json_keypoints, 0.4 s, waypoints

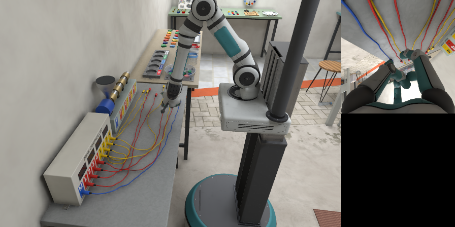R 434 -169 80, 16 -60 -79, 20 -76 62, 38, tips 0 28 100, 19 -7 147, 16 22 107, -17 21 107, -19 -6 147. Base. Camera 290 1096 872, 9 -82 -56, -99 -11 0
{"arm": {"points": [415.7, -97.7, 174.6, 428.6, -147.4, 62.2, 440.1, -191.6, 98.2], "thumb": [0.0, 27.9, 99.7], "index": [18.9, -6.6, 146.9], "middle": [15.7, 21.6, 107.3], "ring": [-16.7, 20.8, 107.4], "little": [-19.5, -6.1, 146.8]}, "base": [0.0, 0.0, 0.000]}

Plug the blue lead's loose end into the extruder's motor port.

{"arm": {"points": [394.9, -224.3, 175.1, 395.1, -273.0, 61.6, 395.2, -319.7, 96.7], "thumb": [0.0, 27.8, 100.2], "index": [18.9, -7.1, 146.9], "middle": [16.0, 21.4, 107.8], "ring": [-16.3, 21.5, 107.9], "little": [-19.8, -6.5, 146.4]}, "base": [0.0, 0.1, 0.000]}
